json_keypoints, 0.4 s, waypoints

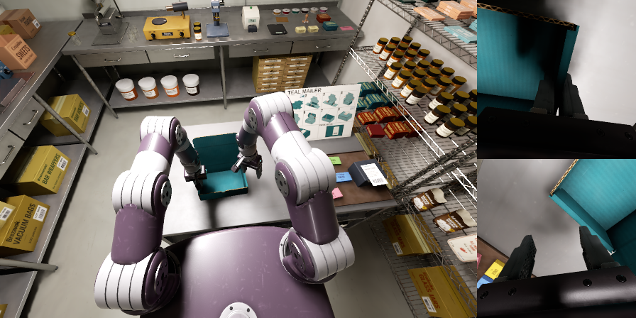R 445 -134 126, -9 -14 -99, 60 78 -17, 66. L 465 121 47, 0 0 -100, -2 100 0, 13. Base. Head -8 56. Camera 14 -10 901, 55 -8 -83, -14 -99 0
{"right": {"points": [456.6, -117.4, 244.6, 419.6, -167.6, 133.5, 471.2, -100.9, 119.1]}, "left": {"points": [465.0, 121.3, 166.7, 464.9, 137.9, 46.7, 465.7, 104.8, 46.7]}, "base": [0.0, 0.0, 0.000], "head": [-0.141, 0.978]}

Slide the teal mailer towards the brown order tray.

{"right": {"points": [451.2, -183.2, 245.7, 448.9, -228.5, 126.6, 452.2, -143.0, 124.8]}, "left": {"points": [465.7, 121.0, 165.7, 465.2, 131.2, 45.7, 465.6, 111.0, 45.7]}, "base": [0.0, -0.1, 0.000]}
